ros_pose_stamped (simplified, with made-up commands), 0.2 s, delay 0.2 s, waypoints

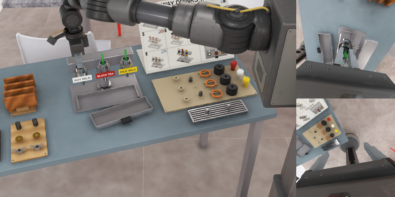R 457 -7 448, 0 0 -100, 0 -100 0, 110. L 397 756 199, 0 0 -100, 97 26 1, 15. Base. Camera -840 465 1131, 74 2 -67, 0 -100 -3
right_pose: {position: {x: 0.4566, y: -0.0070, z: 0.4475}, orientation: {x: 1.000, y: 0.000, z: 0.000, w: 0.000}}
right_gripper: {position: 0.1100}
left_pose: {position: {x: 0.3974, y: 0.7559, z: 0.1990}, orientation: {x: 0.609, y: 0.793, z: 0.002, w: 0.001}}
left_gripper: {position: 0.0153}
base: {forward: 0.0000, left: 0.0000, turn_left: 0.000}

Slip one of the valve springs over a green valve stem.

right_pose: {position: {x: 0.4565, y: -0.0071, z: 0.4475}, orientation: {x: 1.000, y: 0.000, z: 0.000, w: 0.000}}
left_pose: {position: {x: 0.3974, y: 0.7560, z: 0.1990}, orientation: {x: 0.610, y: 0.793, z: -0.003, w: 0.002}}
left_gripper: {position: 0.0293}
base: {forward: 0.0008, left: 0.0000, turn_left: 0.000}
